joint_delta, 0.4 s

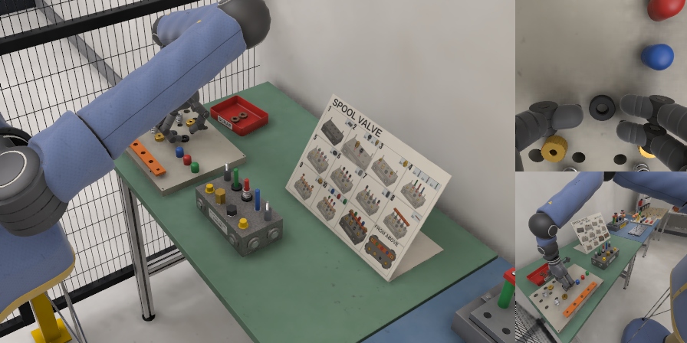R joints 108 2 -118 97 -61 15 12, 695 162 17, 0 0 -100, -99 13 0, 34, tips 0 -29 159, 15 28 160, -15 27 160. Torso joints 670. Base. Camera -191 -1191 1174, 51 59 -63, 75 -66 0

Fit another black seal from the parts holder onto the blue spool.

R491499496499504489500501t500500500i500500500m500499500 B500500500
